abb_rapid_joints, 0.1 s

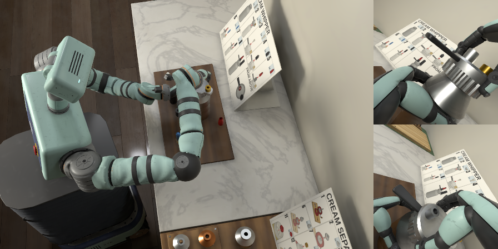R joints 106 52 -68 101 99 -81 67, 574 -27 200, 0 0 -100, 85 53 0, 60, tips 12 2 105, 18 74 106, 3 74 105. L joints 40 15 -36 116 -7 -64 149, 574 -24 133, 58 -81 -9, -81 -58 0, 78, tips 12 7 104, 18 -85 106, 4 -81 107. Torso joints 144. Base. Camera 235 -810 1469, 16 45 -88, 92 -38 -3
T_ROB_R: MoveAbsJ [106.0,52.2,-67.5,100.7,99.4,-81.4,67.2], vmax, fine, tool0;
T_ROB_R: g_MoveTo 60.0;
T_ROB_R: Set_thumb [12.4,1.8,105.0];
T_ROB_R: Set_index [18.0,74.4,105.5];
T_ROB_R: Set_middle [2.8,74.4,105.1];
T_ROB_L: MoveAbsJ [40.1,15.1,-35.7,115.8,-7.4,-63.9,148.7], vmax, fine, tool0;
T_ROB_L: g_MoveTo 77.6;
T_ROB_L: Set_thumb [12.0,7.5,104.1];
T_ROB_L: Set_index [18.0,-84.6,105.7];
T_ROB_L: Set_middle [3.5,-80.8,106.7];
Set_torso [143.8];
Set_base [0.0,0.0,0.0];

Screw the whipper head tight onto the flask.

T_ROB_R: MoveAbsJ [115.8,48.1,-78.0,101.5,99.5,-95.6,106.4], vmax, fine, tool0;
T_ROB_R: g_MoveTo 45.1;
T_ROB_R: Set_thumb [15.1,39.5,99.0];
T_ROB_R: Set_index [16.8,48.7,101.8];
T_ROB_R: Set_middle [3.3,59.3,102.4];
T_ROB_L: MoveAbsJ [40.2,15.1,-35.7,115.8,-7.5,-64.1,148.6], vmax, fine, tool0;
T_ROB_L: g_MoveTo 62.5;
T_ROB_L: Set_thumb [11.6,-33.4,105.1];
T_ROB_L: Set_index [17.9,-66.2,107.9];
T_ROB_L: Set_middle [4.0,-65.9,105.6];
Set_base [0.1,-0.3,0.0];
